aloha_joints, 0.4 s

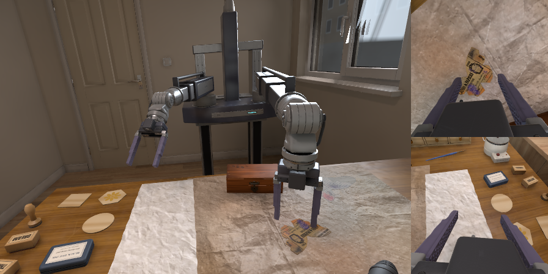R joints 19 35 60 0 -41 0, 687 -394 136, 71 -25 -65, -33 -94 0, 80. L joints -12 225 238 0 -90 -15, 895 -8 53, 0 0 -100, -45 -89 0, 68. Torso joints 553. Camera 1325 -213 411, -95 2 -31, 5 100 -7
[-0.206, 0.225, 0.238, 0.003, -1.573, -0.265, 0.85, 0.338, 0.035, 0.060, 0.002, -0.713, -0.002, 1.00, 0.553]

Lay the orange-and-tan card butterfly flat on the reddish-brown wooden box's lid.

[-0.206, 0.226, 0.238, 0.003, -1.573, -0.265, 0.85, 0.339, 0.035, 0.060, 0.002, -0.712, -0.003, 1.00, 0.544]
